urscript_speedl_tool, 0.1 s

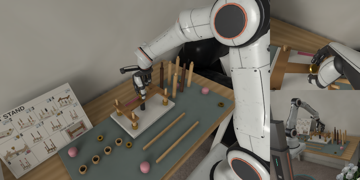R -20 619 691, 8 97 -22, -27 23 94, 44, tips 21 34 177, 34 99 178, 9 99 178, -14 57 94, -30 55 85. Base. Camera 781, -6 65 76, 100 9 0

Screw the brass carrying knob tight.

speedl(in_tool([0.007, -0.002, -0.001, 0.01, -0.21, -0.92]), a=5)
rq_move(174)
set_thumb([0.000, 0.000, 0.000])
set_index([0.000, 0.000, 0.000])
set_middle([0.000, 0.000, 0.000])
set_ring([0.000, 0.000, 0.000])
set_little([0.000, 0.000, 0.000])
set_base([0.000, 0.000, 0.00])
